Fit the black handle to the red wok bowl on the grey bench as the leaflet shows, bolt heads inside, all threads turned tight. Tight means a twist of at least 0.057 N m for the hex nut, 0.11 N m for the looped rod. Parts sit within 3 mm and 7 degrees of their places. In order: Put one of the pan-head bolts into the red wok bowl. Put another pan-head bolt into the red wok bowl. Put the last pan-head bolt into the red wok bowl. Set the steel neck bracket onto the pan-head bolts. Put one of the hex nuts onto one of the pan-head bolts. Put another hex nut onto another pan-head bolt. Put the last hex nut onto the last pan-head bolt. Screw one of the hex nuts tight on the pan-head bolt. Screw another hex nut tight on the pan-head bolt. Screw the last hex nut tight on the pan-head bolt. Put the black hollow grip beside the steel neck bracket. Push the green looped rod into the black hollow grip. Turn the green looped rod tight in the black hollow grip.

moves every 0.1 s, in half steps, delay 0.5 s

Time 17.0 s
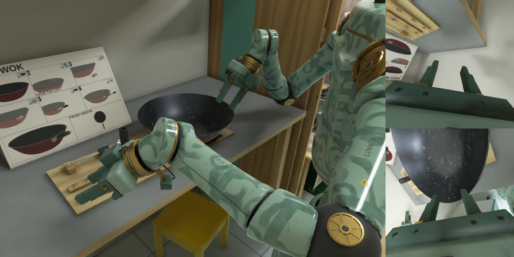C530 R529598455449583477575556535050e591606502 L449601362419558507491500400050e549575311

B504503461
B506504448
B507504441
B506504442
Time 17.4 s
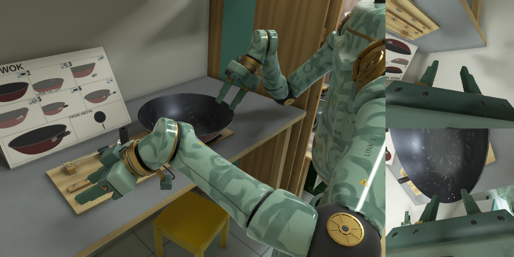C530 R529598455450583477575555535050e591606502 L449601362419558507491500400050e549575311

B505503450
B504502466
B502501484
hold
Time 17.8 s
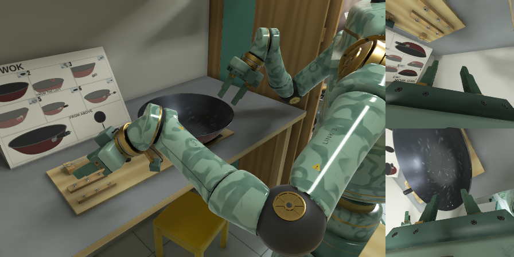C530 R532598468447583483579556525050e597606505 L441601385420558518479500402050e536575319

hold
hold
hold
R501502494496500500500e504500502 L501516503
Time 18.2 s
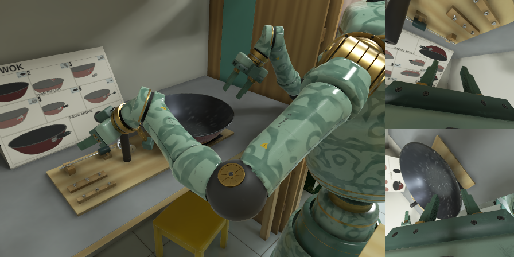C530 R537598479445583490582556515050e608606509 L436601409423558527467500406050e520575334

R502506488491500500476e510504503 L503538504500502500468
R505514478482498500500 L503566508
R505520469473498499500 L502586510500502500500
R507528456465496497500 L503576508
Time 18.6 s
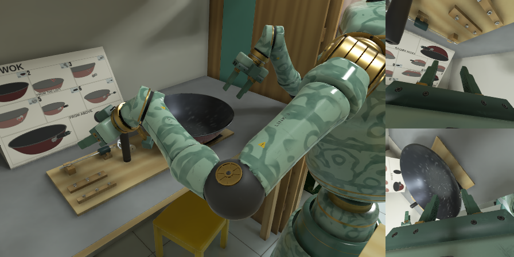C530 R537598479445583490582556515050e608606509 L436601409423558528466500406050e519575334

R509530448459496496500 L503550504
R508530450461498497500e541536444 L504524502
R503530456469498499500
R494528468482498500500
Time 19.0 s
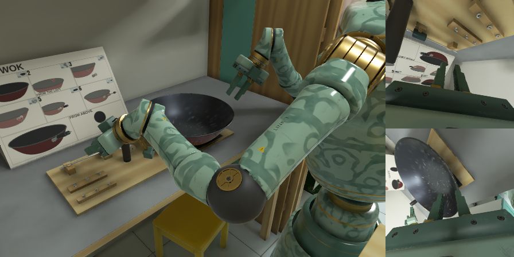C530 R538600476446582482582556510026e610607508 L436612410423558528465500406018e521578335

R491522479493500501500 L500498500
R490516488497500501500
R495508493
R497504496
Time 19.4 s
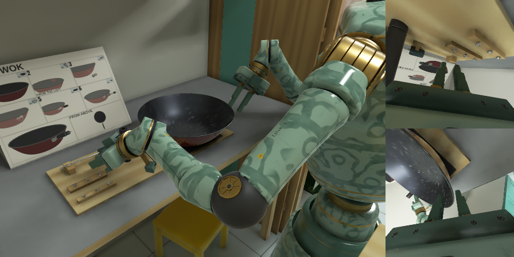C530 R539606466448575459583556496026e618614499 L437621411423558529465500406018e522584338

hold
hold
R502498501
R502498501500500500474
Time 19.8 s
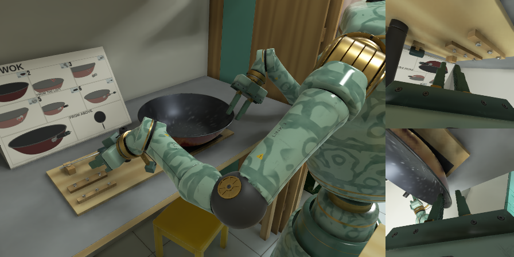C530 R537611462448572454583555493026e621617492 L437621411423558529465500406018e522584338

hold
hold
hold
hold
hold
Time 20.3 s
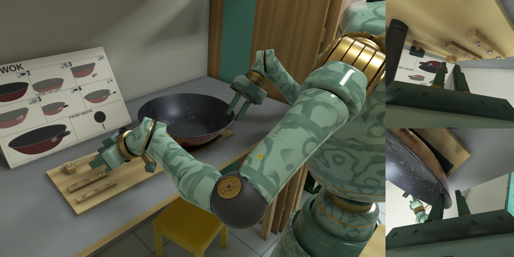C530 R537611461448572454583556493026e621617492 L437621411423558529465500406018e522584338

hold
R504500500
R507500499
R515500497
R521498495
R525498495
R526500493e519506494
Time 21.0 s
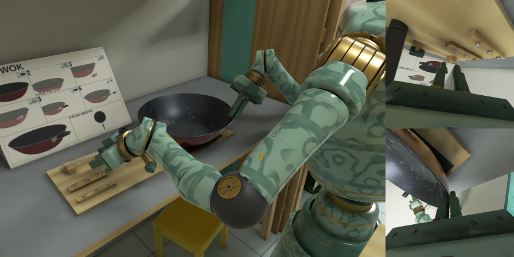C530 R537611461448572454583556494005e621617492 L437621411423558529465500406018e522584338

R523500494e517506493
R521498495e514504499
R518500496
R511500497
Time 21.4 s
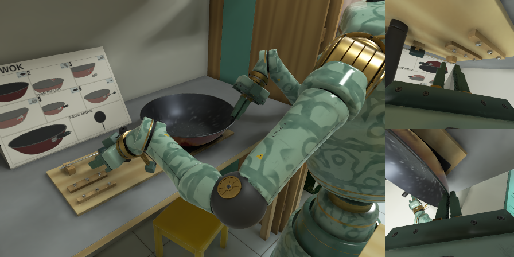C530 R539611461448572454583556493005e623617492 L437621411423558529465500406018e522584338

R505500498
hold
hold
L503510499500502500497
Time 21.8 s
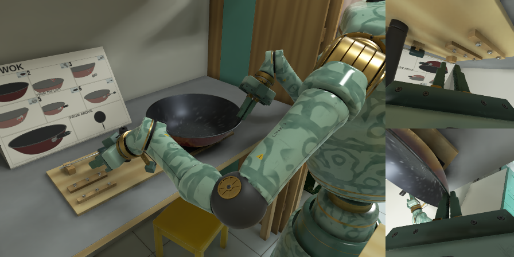C530 R544611460448572454583556493005e627619491 L437621411423558529465500406018e522584338

L504520497
L505528496
L503530495
L502524496
L503514499
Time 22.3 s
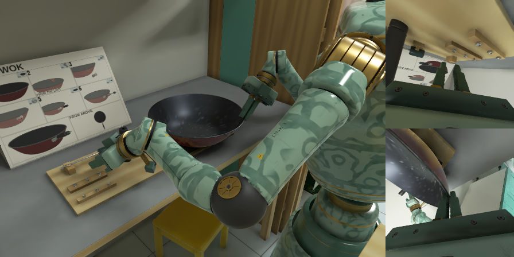C530 R545611460448572454583556493005e628619492 L437621411423558529465500406018e522584338

hold
L500500500
hold
L500500500500500500485
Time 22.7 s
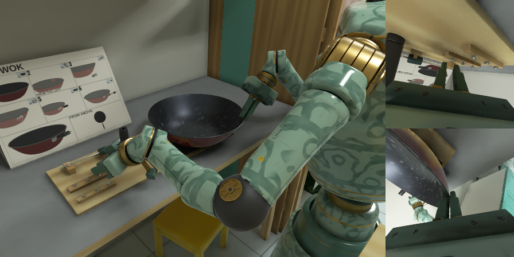C530 R545611460448572454583556493005e628619492 L437627410424558529464500407015e524586338

hold
hold
hold
hold
hold
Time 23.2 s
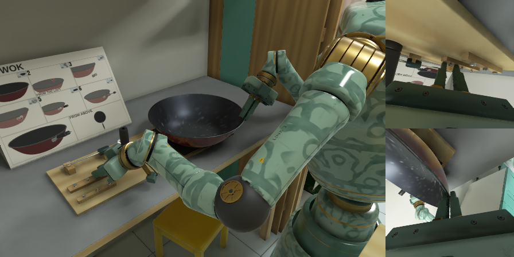C530 R545611460448572454583556493005e628619492 L437629410424558529464500407015e524586338

L502494501
L502486501
L500472500
L501458498500498500500
L506440492500492491500
L515428488500484478500e480468496
L533426484498478461500
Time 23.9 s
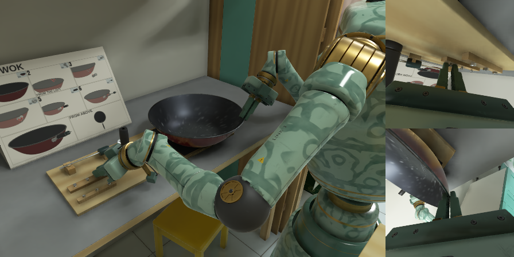C530 R545611460448572454583556493005e628619492 L437629410424558529464500407008e524586338

L555430481493476449500
L577430491485488447500
L593430504480502451500
L601434519475520457500
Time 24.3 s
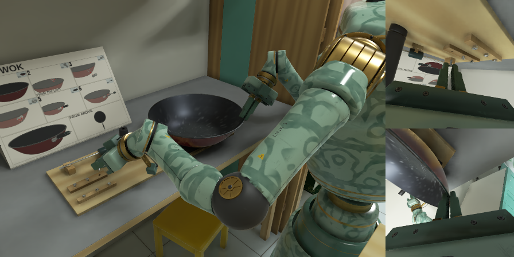C530 R545611460448572454583556493005e628619492 L438620410424559527467501406008e522582337

L606440535474536464500
L606450551475548471500
L605462562477552479500
L605478567482548482500
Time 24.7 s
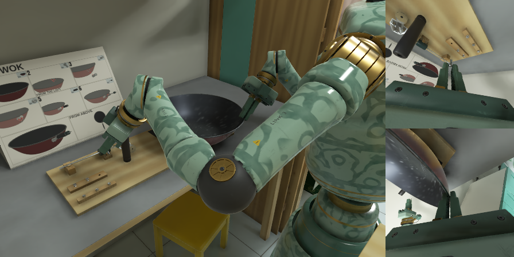C530 R545611460448572454583556493005e628619492 L446607407440579516481505402008e516574338

L609490568486542484500
L611502563490534484500
L614512558493526483500
L620522547494518481500
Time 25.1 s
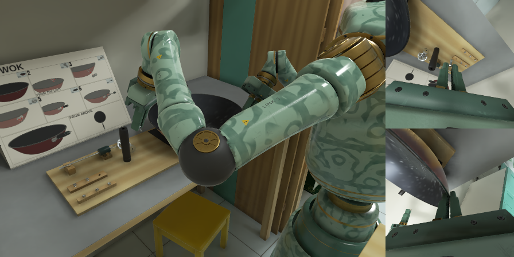C530 R545611460448572454583556493005e628619492 L471592414469595508458494409008e508565345

L623526537494512481500e489506560
L626526528492506480500e492510559
L619526519492504480500
L587530510494502486500
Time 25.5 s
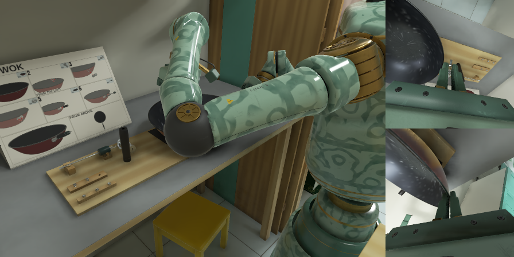C530 R545611460448572454583556493005e628619492 L493590427481598505432491427008e502560356

L552532505496500491500
L521520502
L508506502501500498500
hold
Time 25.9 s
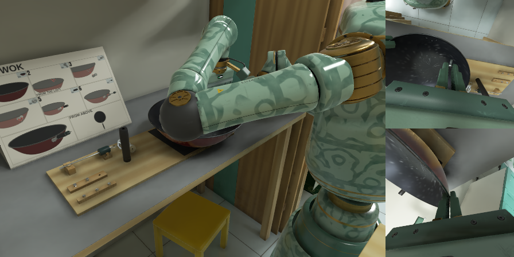C530 R545611460448572454583556493005e628619491 L519595435495600501424497435008e500561369

L501498498
L500498500
L499502502
L497508505
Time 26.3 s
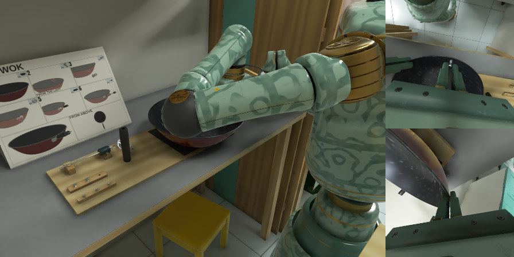C530 R545611460448572454583556493005e628619491 L531600437501600498424500435008e500564375

L493514510
L489522517
L485530519
L483536523
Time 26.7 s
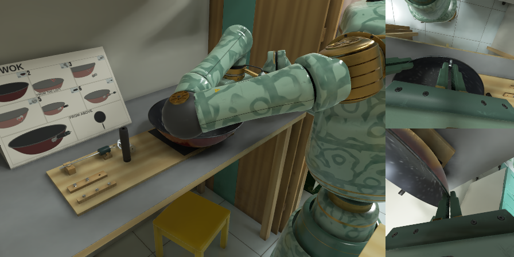C530 R545611460448572454583556493005e628619491 L532600437502600498424500435008e500564375

L482538525500498500500
L485538524
L493530514
L499520502502500501500
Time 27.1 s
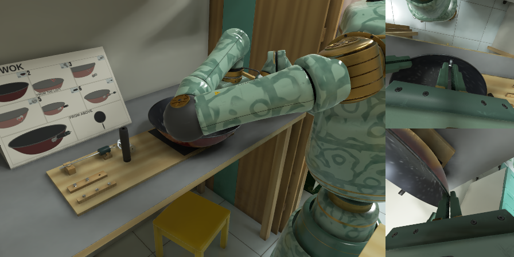C530 R545611460448572454583556493005e628619491 L530603439502600498424500435008e501567376

hold
L501502498
hold
hold
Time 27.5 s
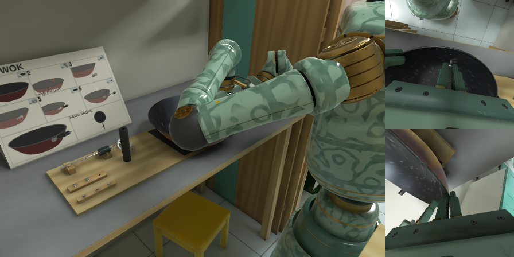C530 R545611460448572454583556493005e628619491 L526612444503600497424500435008e503574378

hold
hold
hold
Le504508502
L503500499
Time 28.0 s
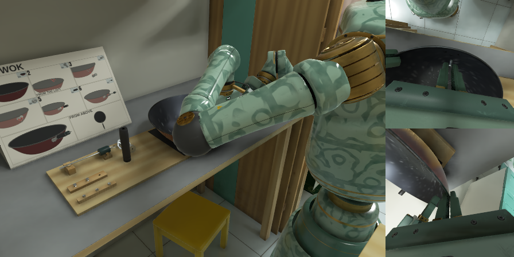C530 R545611460448572454583556493005e628619491 L526614444502600498424501435008e504577378

L504502497
hold
L504500497
L504502497
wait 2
L501500498
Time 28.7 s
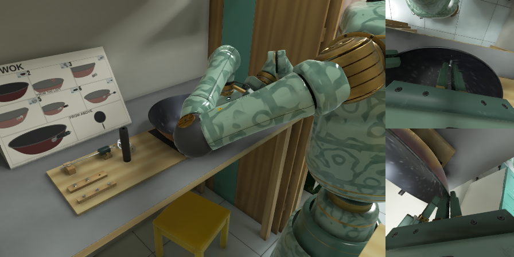C530 R545611460448572454583556493005e628619492 L526615444502600498424501435008e505578378

L502502496
L504502497
L504500497
L504500497
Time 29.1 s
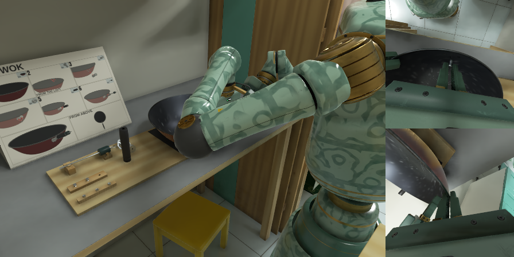C530 R545611460448572454583556493005e628619492 L527615444502600498424501435008e505578377

hold
L503502499
hold
R500500500500500500500 L500498500
hold
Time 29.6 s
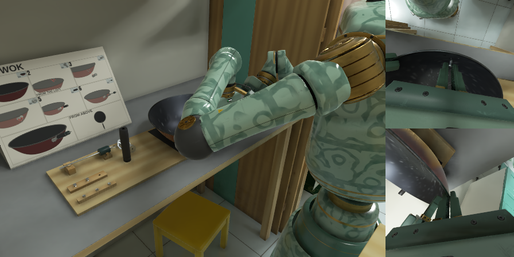C530 R545611460448572454583556493005e628619491 L527615443502600498424501435008e505578377

hold
hold
hold
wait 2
L499498502
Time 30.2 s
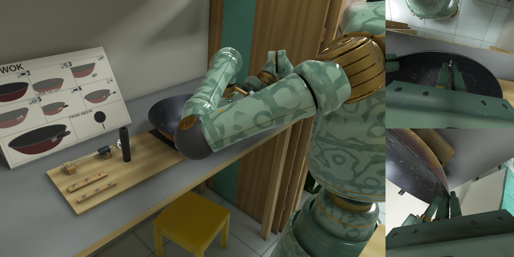C530 R545611460448572454583556493005e628619491 L527615443502600498424501435008e505578377

L503498504
L504496505
hold
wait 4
L501500498
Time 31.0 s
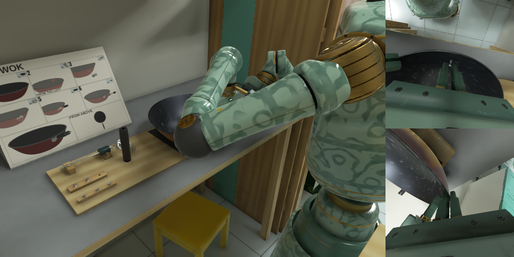C530 R545611460448572454583556493005e628619492 L528615444502600498424500435008e505578378

hold
L503502499
L504502497
L504502497
hold
L500500500
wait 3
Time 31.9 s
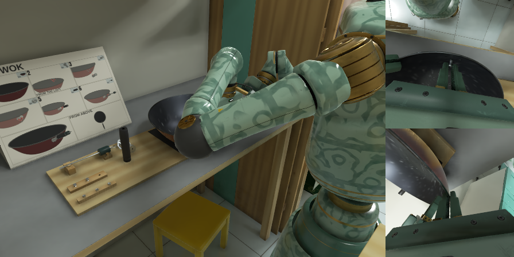C530 R545611460448572454583556493005e628619492 L528615443502600498424501435008e505578377

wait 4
L501500498
hold
L503500499
hold
L501500498
hold
hold
L502502501
hold
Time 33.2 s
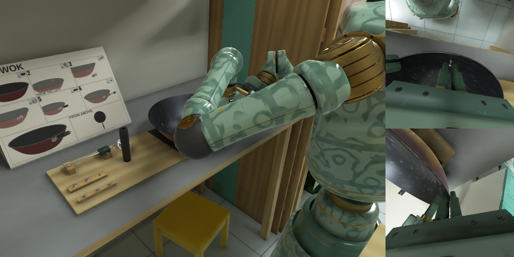C530 R545611460448572454583556493005e628619491 L528615443502600498424500435008e505578377

L503500499
L503498499
L504496497
L502498496
L499500497
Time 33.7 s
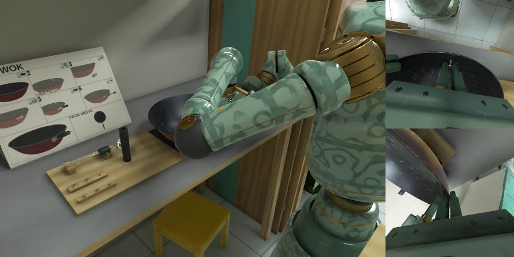C530 R545611460448572454583556493005e628619492 L528616443502600498424500435008e505578377

L497500496
L495502497
hold
L499504502
hold
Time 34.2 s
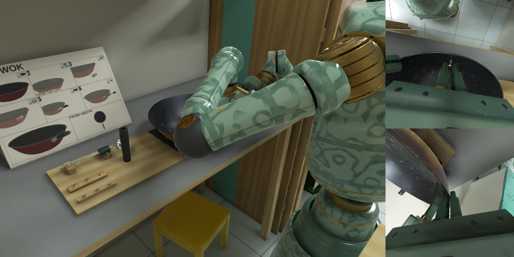C530 R545611460448572454583556493005e628619492 L528615443502600499424501435008e505578377

L504500502
L504500502
hold
L504500502
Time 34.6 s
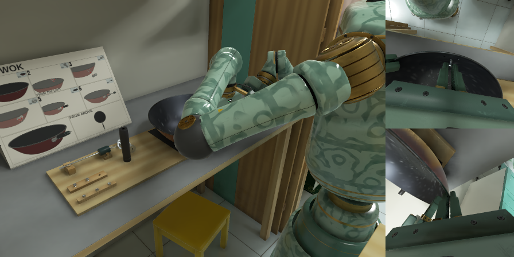C530 R545611460448572454583556493005e628619492 L528615443502600498424501435008e505578377

hold
L504498500
hold
L504498497
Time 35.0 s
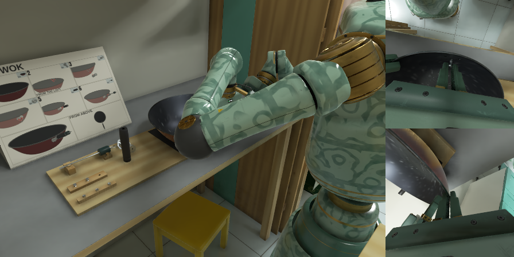C530 R545611460448572454583556493005e628619492 L528616443502600498424500435008e505578377

L504496497
hold
L501498498
L499498497
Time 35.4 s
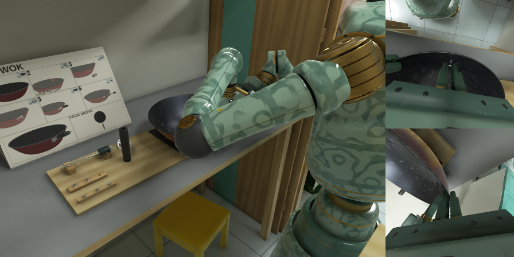C530 R545611460448572454583556493005e628619492 L528616444502600498424500435008e505578378

L498498495
hold
L497500496
hold
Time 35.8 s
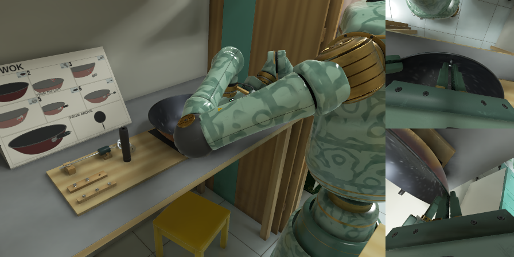C530 R545611460448572454583556493005e628619492 L529615443502600498424501435008e505578378

hold
L498502499
hold
L498502499
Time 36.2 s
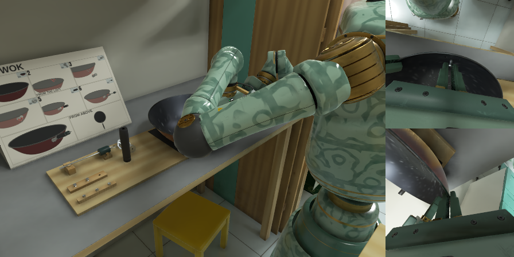C530 R545611460448572454583556493005e628619492 L528615443502600499424501435008e505578377

L498502499
hold
L502502501
L502502501
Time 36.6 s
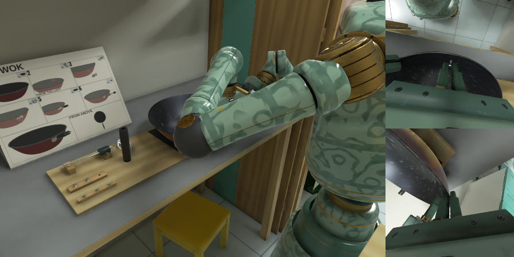C530 R545611460448572454583556493005e628619492 L528615443502600498424501435008e505578377

L502502501
L502502501
L503502504
hold
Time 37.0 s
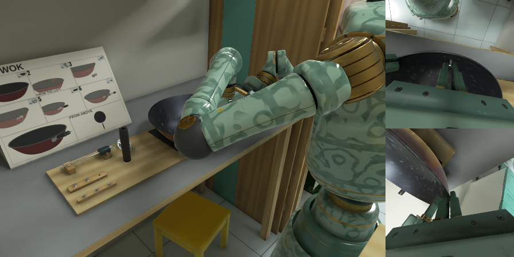C530 R545611460448572454583556493005e628619492 L527615443502600498424501435008e505578376

hold
L503500499
L504500500
L504498500
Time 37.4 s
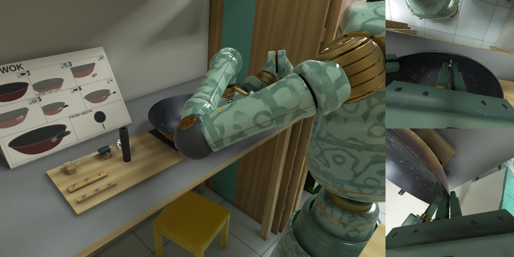C530 R545611460448572454583556493005e628619492 L528616443502600498424500435008e505578377

L504498500
L504498500
L504498500
hold
L503496499
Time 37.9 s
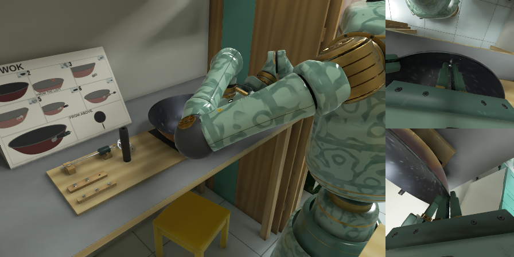C530 R545611460448572454583556494005e628619492 L528616444502600498424500435008e505578377

L502496496
hold
L499498497
L499498497
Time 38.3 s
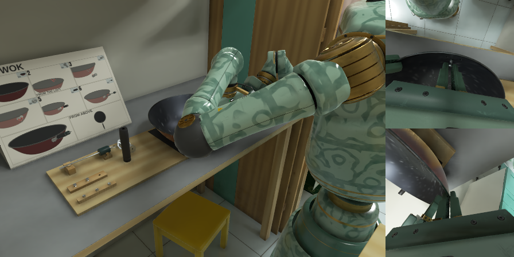C530 R545611460448572454583556494005e628619492 L529616444502600498424500435008e505578378

L498498495
L497500496
hold
L499500497
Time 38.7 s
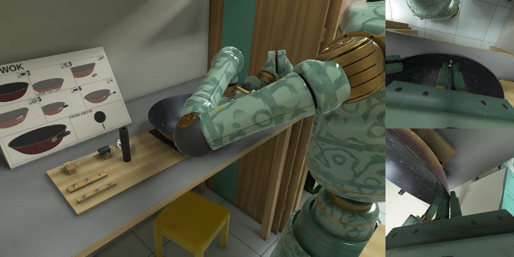C530 R545611460448572454583556493005e628619492 L529615443502600498424501435008e505578378

L497500496
L498502499
hold
L500502500
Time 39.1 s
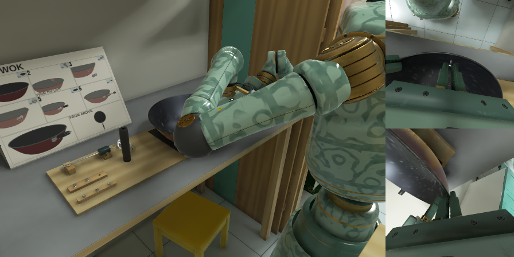C530 R545611460448572454583556493005e628619492 L528615443502600498424501435008e505577377

L500502500
L499504502
L503502504
L504500502
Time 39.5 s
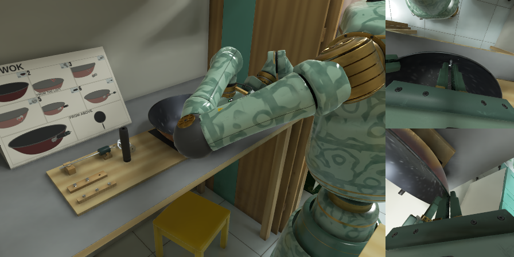C530 R545611460448572454583556493005e628619492 L528615443502600498424501435008e505577377

L504498500
L504498497
L502498496501502498500
L503500499502502496500
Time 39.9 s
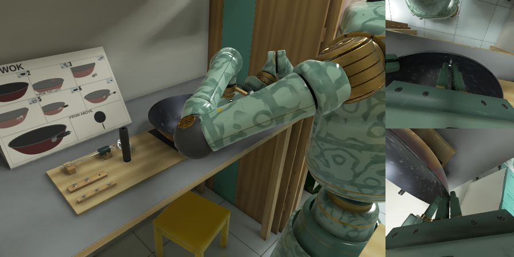C530 R545611460448572454583556493005e628619492 L528616443502600498424501435008e505578377

L501500498
L500498500499500502500
L500500500
L503500499
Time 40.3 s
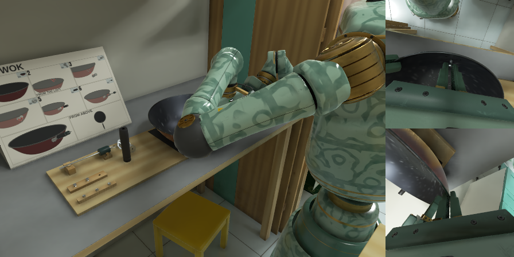C530 R545611460448572454583556493005e628619492 L528615443502600499424501435008e505578377

L502502496
hold
L501500498
L503500499
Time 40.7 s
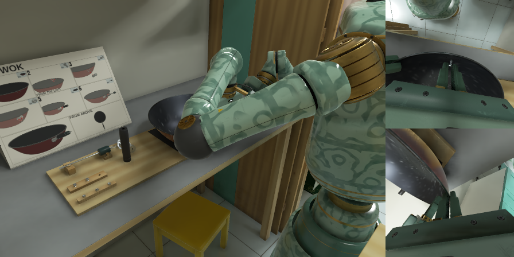C530 R545611460448572454583556493005e628619492 L528615443503600499424501435008e505578377

L504502497
hold
L501500498
L501500498
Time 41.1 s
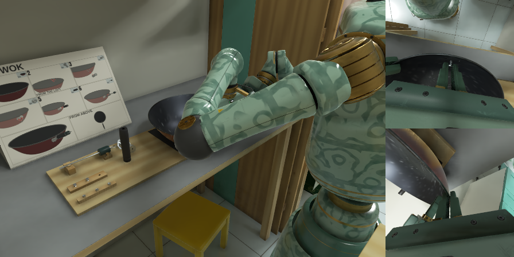C530 R545611460448572454583556493005e628619492 L528616443502600499424501436008e505578376

hold
L503500499
L503502499
L504502497
hold
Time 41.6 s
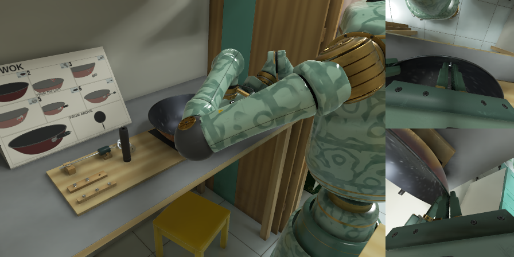C530 R545611460448572454583556493005e628619492 L529616442502600499424501435008e505578376

hold
L501500498
hold
L501500498500498500500
hold
